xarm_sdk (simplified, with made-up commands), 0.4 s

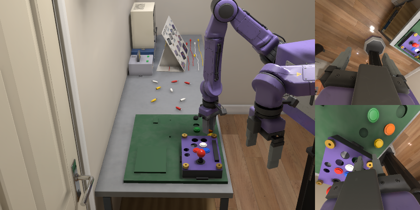R 311 -321 92, 0 0 -100, -92 -38 0, 29. L 438 242 391, 0 0 -100, 0 -100 0, 94. Base. Camera 939 897 982, -26 -83 -49, -95 32 -2
right.set_servo_cartesian([310.7, -321.1, 92.0, -179.7, -0.1, -67.4])
right.set_gripper_position(265)
left.set_servo_cartesian([438.4, 242.1, 391.4, 180.0, 0.0, 0.0])
left.set_gripper_position(850)
base.move(0.0, 0.0, 0.0)

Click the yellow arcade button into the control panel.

right.set_servo_cartesian([278.3, -359.2, 52.3, -180.2, -0.1, -69.9])
left.set_servo_cartesian([439.1, 242.0, 391.0, 180.0, 0.0, 0.0])
base.move(-0.2, 0.0, 0.0)
